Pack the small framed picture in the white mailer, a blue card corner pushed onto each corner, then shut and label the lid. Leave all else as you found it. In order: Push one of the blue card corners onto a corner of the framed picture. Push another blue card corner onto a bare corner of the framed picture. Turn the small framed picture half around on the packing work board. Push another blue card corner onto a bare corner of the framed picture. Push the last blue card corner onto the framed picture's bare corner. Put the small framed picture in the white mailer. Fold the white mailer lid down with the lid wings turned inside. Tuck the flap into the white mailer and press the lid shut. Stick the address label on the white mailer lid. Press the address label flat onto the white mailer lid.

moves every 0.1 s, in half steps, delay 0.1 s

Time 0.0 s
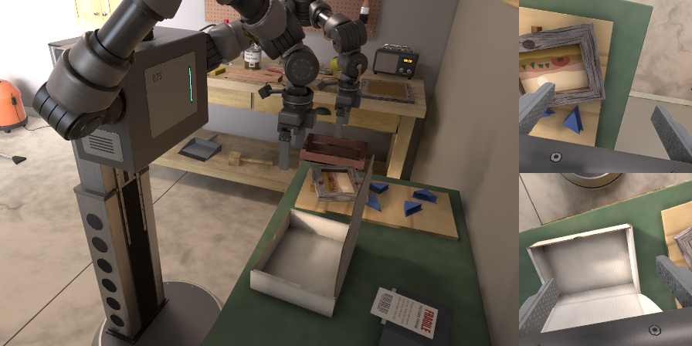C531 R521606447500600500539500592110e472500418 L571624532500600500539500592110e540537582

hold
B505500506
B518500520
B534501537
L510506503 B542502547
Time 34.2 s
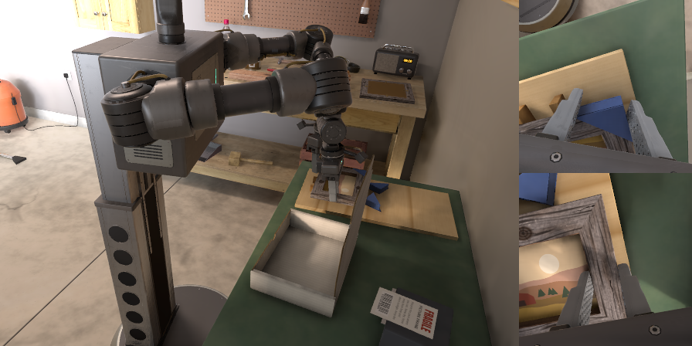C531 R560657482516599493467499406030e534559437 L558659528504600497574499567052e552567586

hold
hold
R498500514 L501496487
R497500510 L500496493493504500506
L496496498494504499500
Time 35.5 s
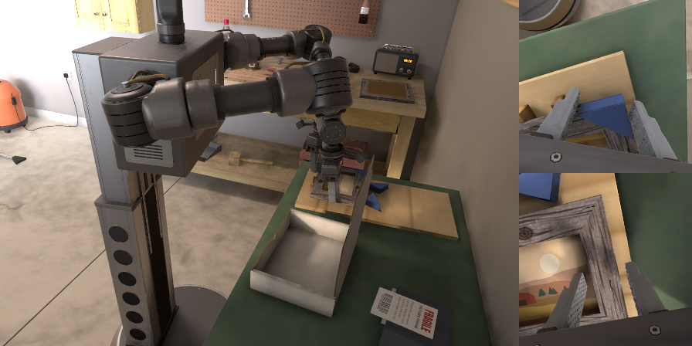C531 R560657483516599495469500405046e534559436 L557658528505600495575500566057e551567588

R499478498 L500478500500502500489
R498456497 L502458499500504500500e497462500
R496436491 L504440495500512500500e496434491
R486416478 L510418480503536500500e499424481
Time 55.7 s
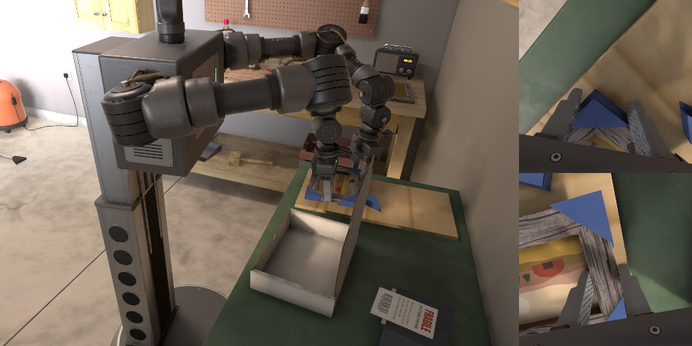C531 R557657484516599494470499405030e533557437 L588658518494600499523500403057e558563563

L503478500500500500525
L501458494
L502444479500504500500e497456482
Re500492503 L507442445499510498500e499456454
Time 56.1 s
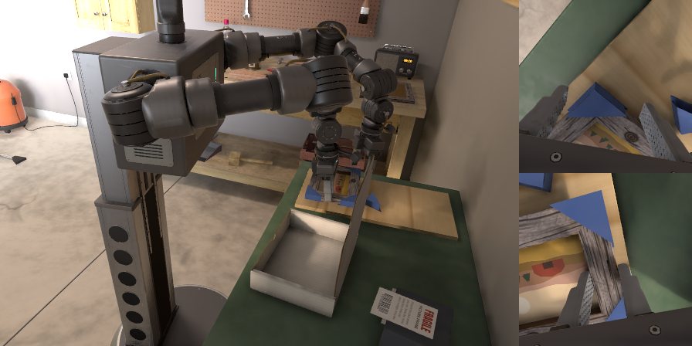C531 R557657484516599494469500405030e533558436 L588652517494600498523500403082e558560563

L512452415500514497500
L514480403501518494500
L513512406503518493500
L512542417501516494500
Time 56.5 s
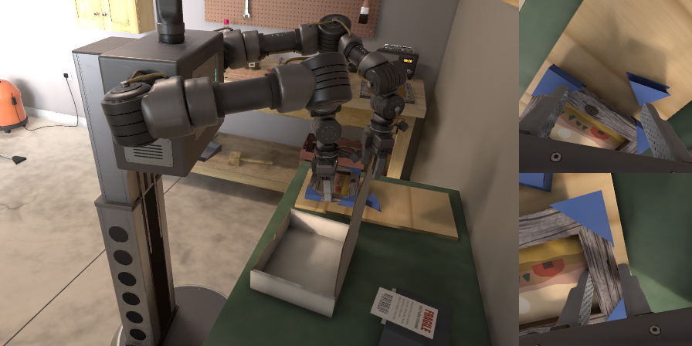C531 R557657483516599494469500405030e533557437 L591645500497600499512500401082e558554549

L510552429501514494500
L506544451499512496500
L505528469
L502512486499502498500
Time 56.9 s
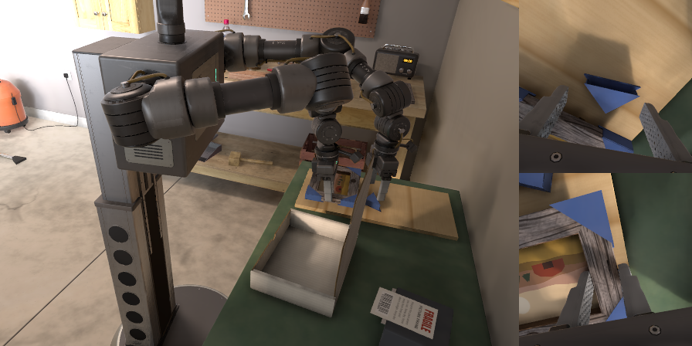C531 R557657483516599494469500405030e533557437 L593654487499600500503500400082e558561533

L499504496
hold
hold
hold
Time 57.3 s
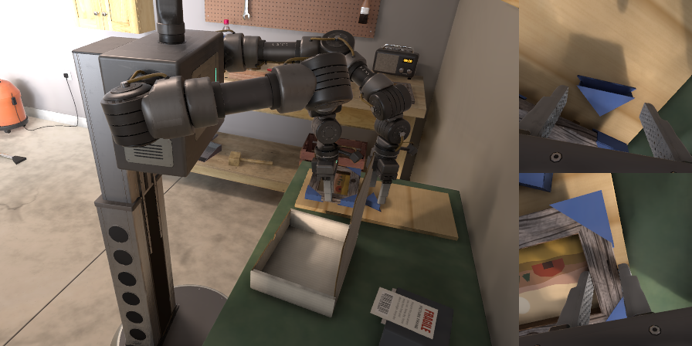C531 R557657484516599494469500405030e533557437 L593655486500600500502500400082e558562531

L500510500
L500522500
L500532500
L500534500
L498526501
